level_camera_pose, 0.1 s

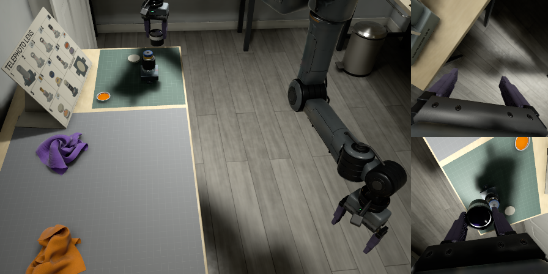R -164 790 1334, 0 100 0, -99 0 12, 55. L 419 881 524, -8 99 -9, -59 3 81, 94. Base. Camera 1008, 3 71 70, 100 -4 0
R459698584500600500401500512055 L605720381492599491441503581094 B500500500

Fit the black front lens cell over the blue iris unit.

R451702589500600500403500476045
